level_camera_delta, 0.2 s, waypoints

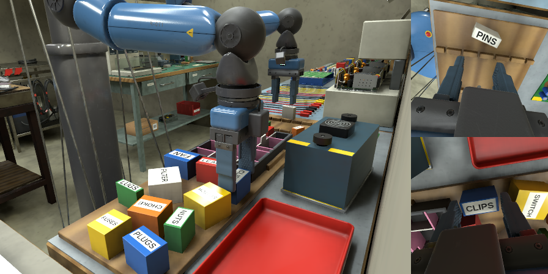R 48 226 440, 0 100 0, -54 0 -84, 62. L 239 198 881, 1 100 0, 80 -1 -60, 46. Base. Camera 281, -1 34 94, 100 3 0

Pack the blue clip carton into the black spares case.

R500499500499499500490 L499499500 B500500500
